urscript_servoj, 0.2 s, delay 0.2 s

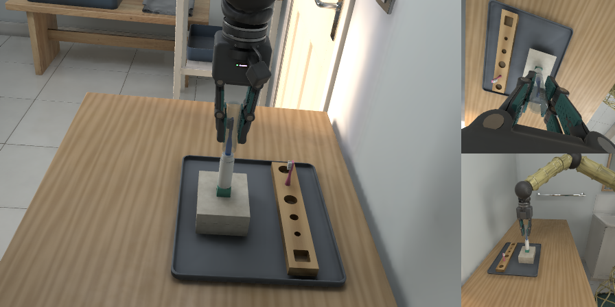R joints 119 14 55 88 -57 -68 -35, 788 48 191, -1 0 -100, -100 -6 1, 20. Torso joints 610. Base. Camera 770 -595 582, 3 82 -57, 99 4 10
servoj([2.0834, 0.2440, 0.9574, 1.5333, -1.0034, -1.1803, -0.6182])
rq_move(209)
set_torso([0.610])
set_base([0.000, 0.000, 0.0000])

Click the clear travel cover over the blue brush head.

servoj([2.0813, 0.2434, 0.9547, 1.5344, -1.0051, -1.1749, -0.6171])
rq_move(221)
set_base([0.000, 0.000, 0.0005])
